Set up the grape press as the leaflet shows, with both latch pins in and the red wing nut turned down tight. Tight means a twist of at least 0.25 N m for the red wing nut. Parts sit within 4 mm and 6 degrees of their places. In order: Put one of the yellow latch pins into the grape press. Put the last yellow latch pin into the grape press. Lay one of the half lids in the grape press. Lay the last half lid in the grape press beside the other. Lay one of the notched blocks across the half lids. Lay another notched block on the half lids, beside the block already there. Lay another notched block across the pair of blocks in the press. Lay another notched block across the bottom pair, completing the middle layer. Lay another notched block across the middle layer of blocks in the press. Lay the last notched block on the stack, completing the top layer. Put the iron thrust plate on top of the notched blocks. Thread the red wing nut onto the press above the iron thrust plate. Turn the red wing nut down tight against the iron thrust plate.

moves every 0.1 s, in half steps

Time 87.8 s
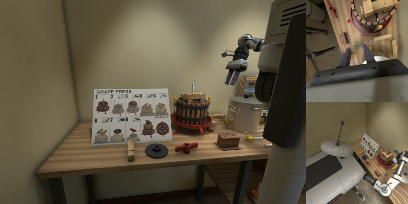C514 R612519444470595491492507599038e667489372

B496457484
B496458485
B496461486
B496464487
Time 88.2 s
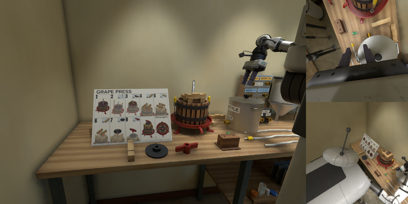C514 R636519445470595492497507600038e688489370

B497470489
B498475491
B499482493
B499488496
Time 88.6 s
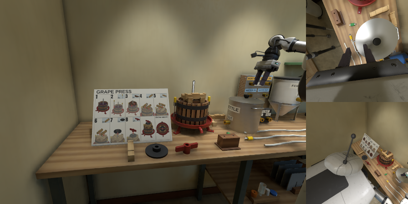C514 R651519445469595493499507600038e701489369

hold
hold
hold
hold
